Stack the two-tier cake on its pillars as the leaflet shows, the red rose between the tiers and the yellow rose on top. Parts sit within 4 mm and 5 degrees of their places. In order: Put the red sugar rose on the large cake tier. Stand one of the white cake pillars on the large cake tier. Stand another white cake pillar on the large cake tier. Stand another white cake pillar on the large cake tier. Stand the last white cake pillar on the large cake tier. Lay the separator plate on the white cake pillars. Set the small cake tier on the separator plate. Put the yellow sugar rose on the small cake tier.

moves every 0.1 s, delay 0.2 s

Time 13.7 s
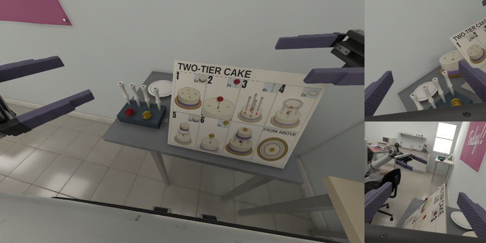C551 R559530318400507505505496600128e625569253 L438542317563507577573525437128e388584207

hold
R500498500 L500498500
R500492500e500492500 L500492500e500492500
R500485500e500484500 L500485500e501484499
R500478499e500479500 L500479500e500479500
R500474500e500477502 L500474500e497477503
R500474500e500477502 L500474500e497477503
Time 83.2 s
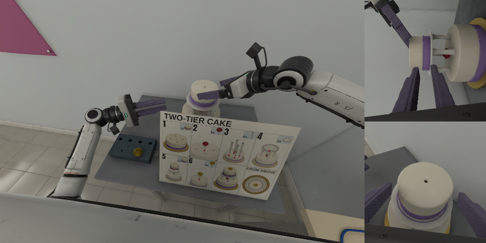C551 R534576355448561560576500566128e625547265 L483593347593504536505597477022e418608249

R524458480 L499507491485491498500
R524457481 L499507491485491498500
R523458482 L499506492485490497500
R519465485 L498507491485490497500
R513475489e505489488 L497507489485490497500e498499488
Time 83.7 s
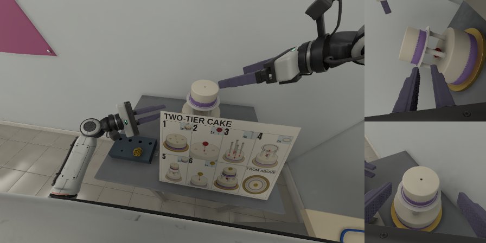C551 R548554344448561560576500566128e633538254 L483597342586514550514586452022e414608237

R507486495 L495507488485491496500e499500479
L492508487485491496500
L490509486485491496500
L489510485484491496530
L487510483484491496500
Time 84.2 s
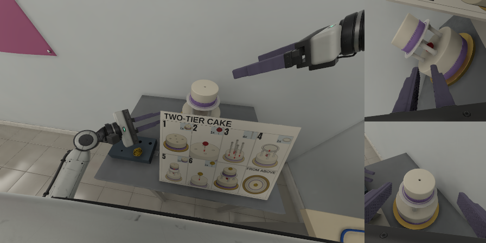C551 R551547341448561560575500566128e634535251 L480601335577524559530568433022e414608225

L484511481484492496500
L482512479484492496500
L480512478484492496500
R500500499 L478512477485492496500
L476513476484492496500
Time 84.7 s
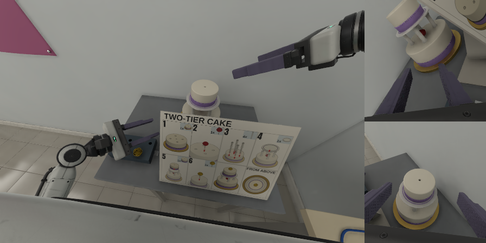C551 R551547342448561560575500566128e634535251 L471607324569536562547543423052e413605211

R500500500 L475513475484492497500
L475513475484492497500
L475514475484492497500
L474513475485491497500
L476512477487492497500
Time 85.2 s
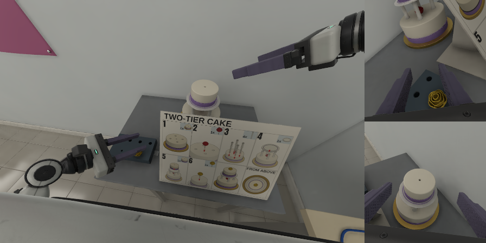C551 R551547341448561560575500566128e634535251 L458614310563550560561515422052e412598197

L482512482488493498500
L495514495492495499500
L508517507
L514517514
L515514514500500500500
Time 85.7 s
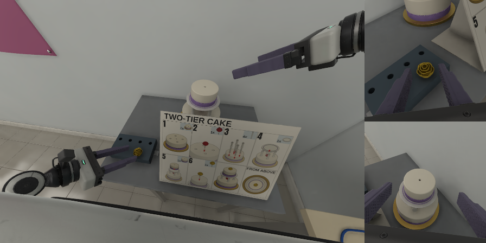C551 R551547341448561560575500566128e634535251 L452622305558558557570500428052e413595192

L509508508
L503503502
hold
hold
L500500500500500500482
hold
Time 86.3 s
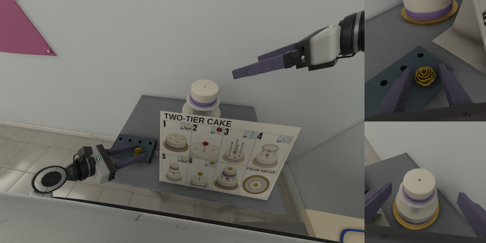C551 R551547341448561560575500566128e634535251 L456626308558558557570500428052e415598196

hold
hold
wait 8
L499497500
L499485500
L501472502
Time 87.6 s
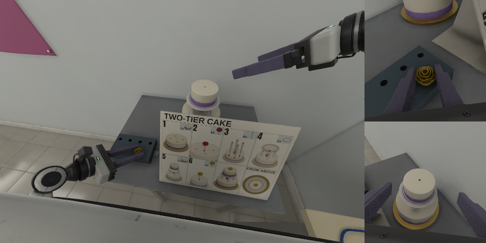C551 R551547341448561560575500566128e634535251 L456624308559558557570500428037e415598196

L506465513500501500497
L511465524500503500500
L516467534500505500500
L519470539500505500500
L519471541500505500500
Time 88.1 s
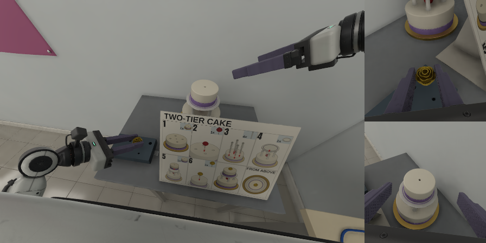C551 R551547341448561560575500566128e634535251 L461607320561558554566500425036e407602215

L519470541500505500500
L521470540501505499500
L524470538501506499500
L528470536500506500500
L532470533500506500500
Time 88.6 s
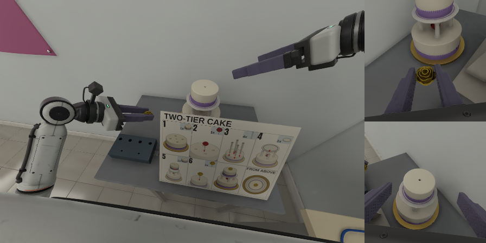C551 R551547341448561560575500566128e634535251 L471592340566558548559500419036e404600253

L536471529501506499500
L540472526501506499500
L543473521501505499500
L546474517501505499500
L548475514501506500500
